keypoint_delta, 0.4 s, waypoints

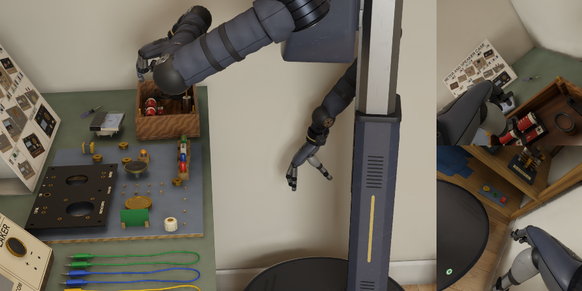R 255 1125 2026, 33 94 -4, -94 33 11, 96, tips 15 -12 123, 21 106 124, 4 106 125, -13 107 122, -28 104 102. L -216 709 1891, -21 98 0, 98 21 0, 14, tips 14 -26 124, 15 -67 125, 7 -43 68, -10 -41 59, -22 -41 54. Base. Camera 1658, -2 44 90, 100 4 0

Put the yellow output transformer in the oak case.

R500500500t500500500i500500500r500500500 L500495500504502500496500500t500500500i500499500m500500504r500501505l500501504 B500500500
